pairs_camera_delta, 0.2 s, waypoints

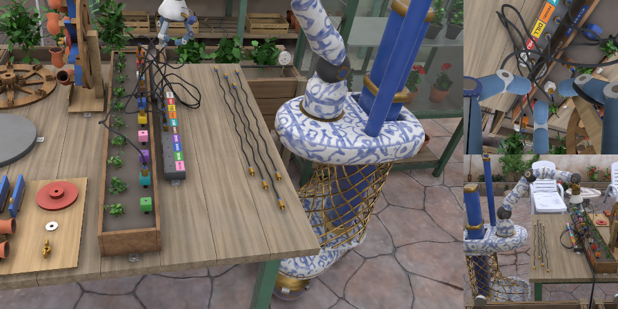R -196 -352 1272, -19 77 61, -96 -2 -27, 30, tips 0 -21 133, 18 20 136, -18 10 133. Base. Camera 805, 9 -77 -63

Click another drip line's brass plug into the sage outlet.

position x=+65 y=+10 z=-14 rotation rx=-1.0 ry=+6.2 rz=-0.8 grip=-5 thumb thumb_x=+0 thumb_y=+0 thumb_z=-1 index index_x=+0 index_y=-11 index_z=-4 middle middle_x=+0 middle_y=+1 middle_z=+0 | base forward=+0 left=+0 turn_left=+0.0
